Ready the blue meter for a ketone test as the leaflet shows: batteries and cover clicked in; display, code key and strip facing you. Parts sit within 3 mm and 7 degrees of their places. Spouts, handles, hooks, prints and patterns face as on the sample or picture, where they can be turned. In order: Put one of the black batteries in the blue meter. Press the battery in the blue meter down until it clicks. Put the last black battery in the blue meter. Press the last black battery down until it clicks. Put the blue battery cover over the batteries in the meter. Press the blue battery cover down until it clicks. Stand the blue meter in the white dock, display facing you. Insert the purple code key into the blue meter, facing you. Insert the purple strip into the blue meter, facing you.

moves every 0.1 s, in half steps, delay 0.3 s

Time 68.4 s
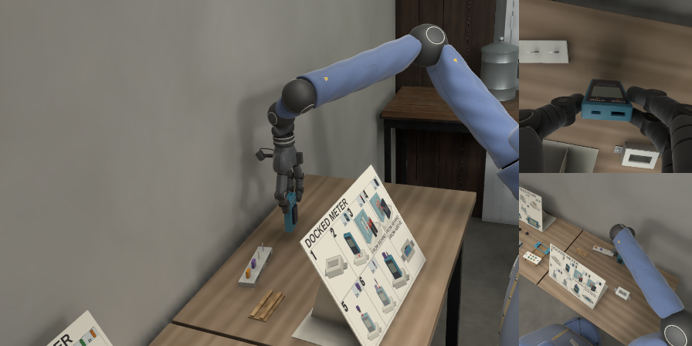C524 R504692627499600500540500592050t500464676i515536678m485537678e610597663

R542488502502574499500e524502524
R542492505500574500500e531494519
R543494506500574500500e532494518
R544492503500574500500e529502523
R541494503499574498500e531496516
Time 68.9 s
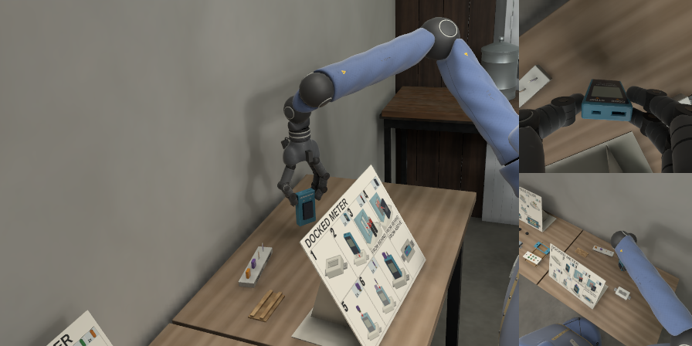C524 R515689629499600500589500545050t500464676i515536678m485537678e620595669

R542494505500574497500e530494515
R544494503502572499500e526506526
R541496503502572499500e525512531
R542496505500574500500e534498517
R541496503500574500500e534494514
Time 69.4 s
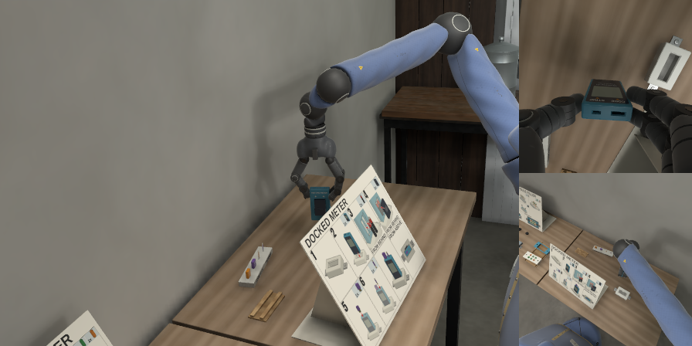C524 R526689631500600500597500477050t500464676i515536678m485537678e630593673

R542498502502574499500e528506526
R542500505502574499500e522516534
R542502505500574500500e525516531
R542500505500574500500e537498514
R542500502502574499500e536496510
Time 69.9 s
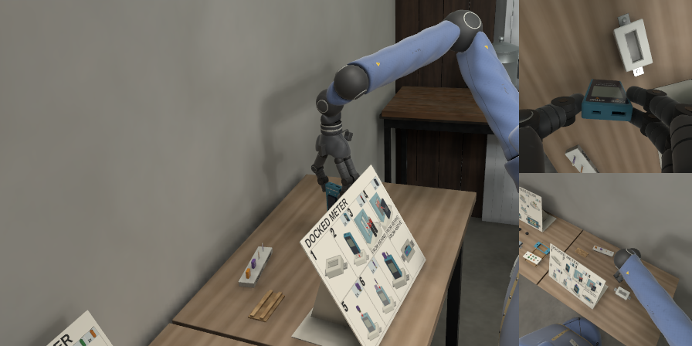C524 R538688632500600500561500420050t500464676i515536678m485537678e639593680

R542502502502572499500e527508522
R541506503500572500500e523520532
R538508506499566498500e522522534
R538510503499550498500
R532512502500530500500
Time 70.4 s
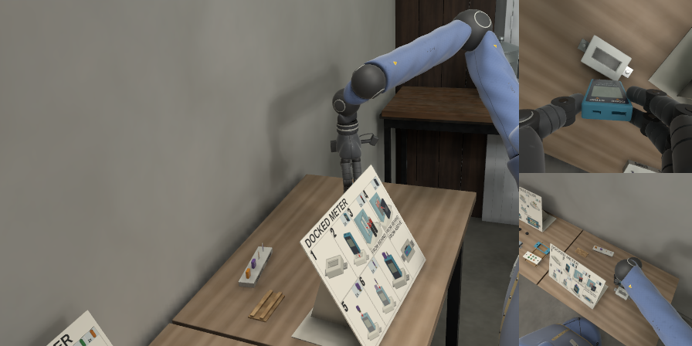C524 R549690634500600501496501400050t500464676i515536678m485537678e647595685

R520506499502514499500
R507500497
hold
hold
hold
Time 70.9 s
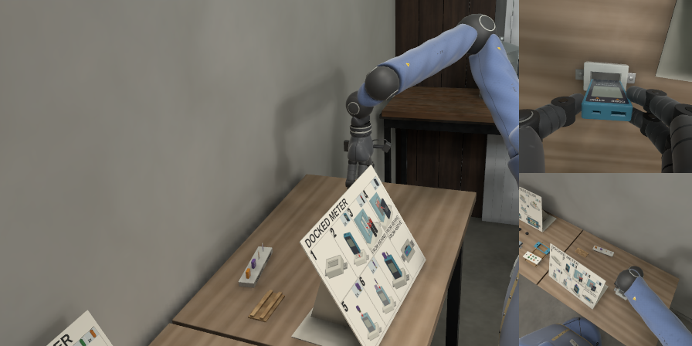C524 R557693636500600500458500409050t500464676i515536678m485537678e652599692

hold
R502496499
R503496500
hold
hold
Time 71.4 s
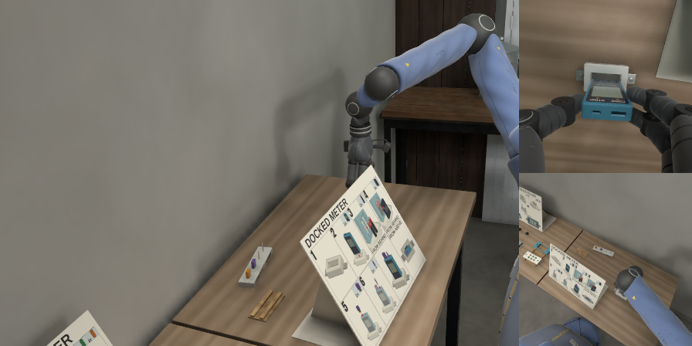C524 R557693636501600500458500409050t500464676i515536678m485537678e652599691

R502496496
hold
R506500495500500503500
R512508493499500506500
R514514492
R509516493
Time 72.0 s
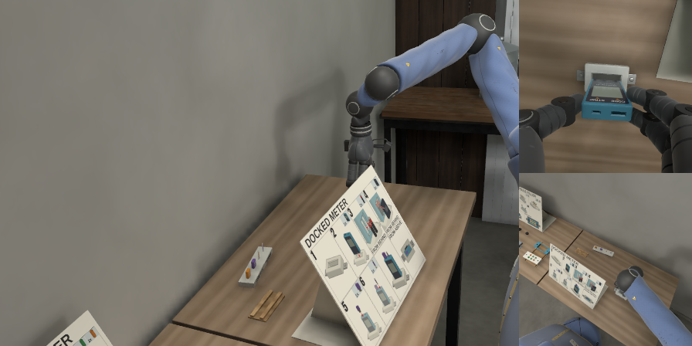C524 R558693636500600500458500409050t500464676i515536678m485537678e653599691

R503514495
R500514497
R502516499e501508507
R502516499
R502510496m500478494
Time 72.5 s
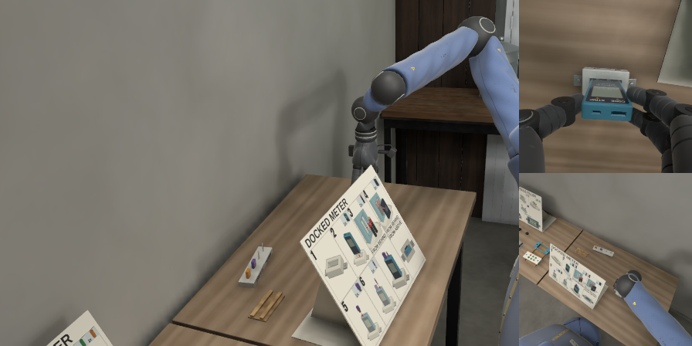C524 R560697635498600500458499409050t500464676i515536678m485537678e654601695

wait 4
Rt500518495i500486497m500484496
Rt500506499i500495499m500494499
Rt500499500i500501500m500501500
Rt500498500i500502500m500502500
Rt500498500i500504500m500504500
Rt500497500i500504500m500504500
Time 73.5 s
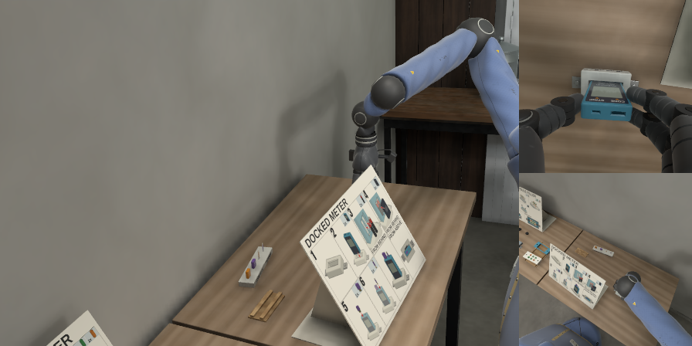C524 R560700635498600500458499409051t500462676i515536678m485537678e653602695

Rt500492500i500509500m500507500
Rt500492500i500507500
Rt500495500m500504500
hold
R500494497
R500474497
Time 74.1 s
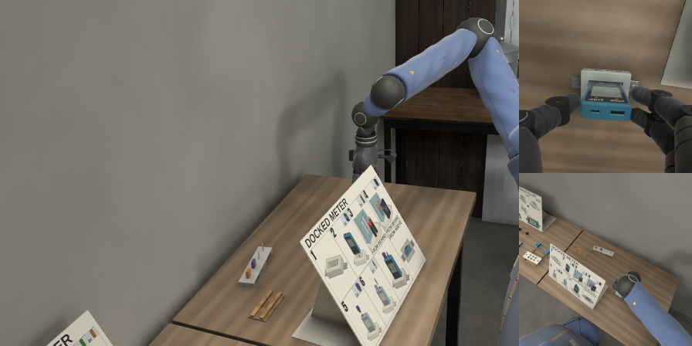C524 R560700635498600500458499409067t500455676i515544678m485544678e653602696

R500454497
R500446497
R500452497e516480485
R500470497e511488491
R502488496
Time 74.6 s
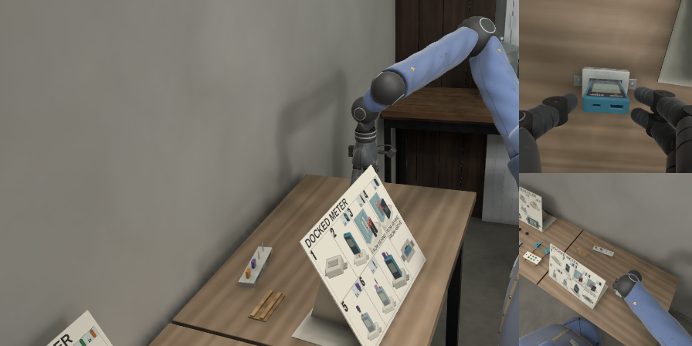C524 R560696635498600500458499409070t500453676i515545678m485545678e655601694

hold
hold
R477494493498496501500t500504500i500496500m500496500
R450490486496492501500t500512500i500488500m500488500
R424490476491482502500
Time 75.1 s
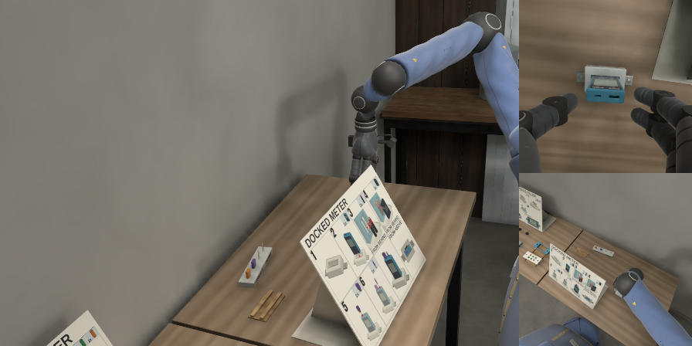C524 R560689635498600500458499409070t500453676i515546678m485545678e656598692

R408492468485472504500t500512500i500488500m500488500e441508491
R404496464482466507500t500511500i500489500m500488500e438514493
R405500461481464508500t500511500i500489500m500488500e435522496
R405504458482466509500t500511500i500489500m500488500e432528498
R404506454480466511500t500511500i500489500m500489500e432530498
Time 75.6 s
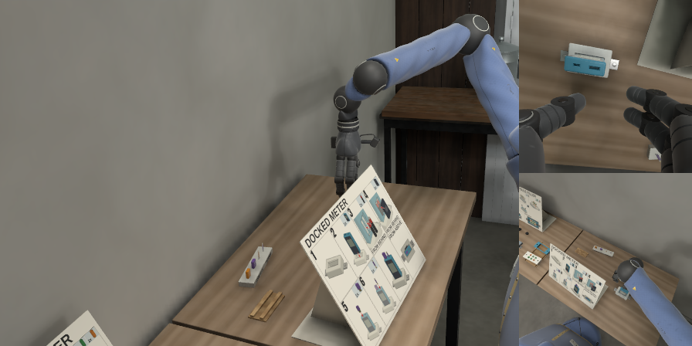C524 R545688630498600493470492405047t500464676i515534678m485534678e645598689

R407508451482466512500t500503499i500498499m500498499
R407510451480466513500t500511496i500492497m500491497
R408514448480466516500t500500501i500499500m500499500
R409516447480468516500t500508498i500493499m500493499
R411518446481468518500t500514495i500489497m500489497e432542495
